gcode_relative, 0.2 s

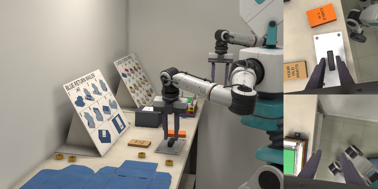R 420 -110 148, 0 0 -100, -81 -58 0, 54. L 190 490 44, 10 -17 -98, -85 -53 0, 30. Base. Camera -861 1591 561, 73 -65 -22, -66 -75 1

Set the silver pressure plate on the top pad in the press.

T2 G91 G1 X0.1 Y0.2 Z-11.7
